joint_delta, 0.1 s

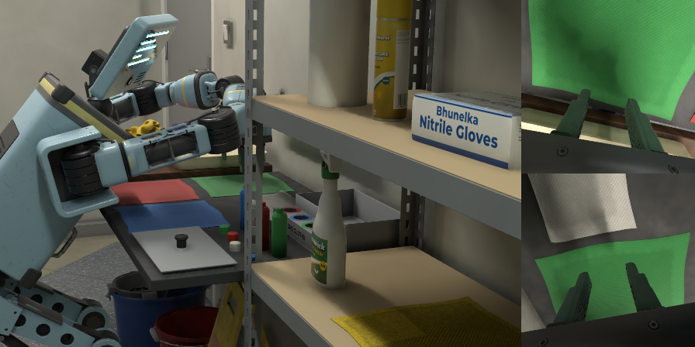R joints 142 6 -87 67 98 -97 152, 604 0 75, 4 0 -100, -100 0 -4, 44. L joints 143 33 -90 83 -81 98 141, 610 193 74, 4 1 -100, -100 -1 -4, 43. Torso joints 202. Base. Camera -167 -2143 576, 34 91 -22, 94 -35 1

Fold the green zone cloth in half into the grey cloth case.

R477486495480497507494500 L479504493494496493488500 B500500500
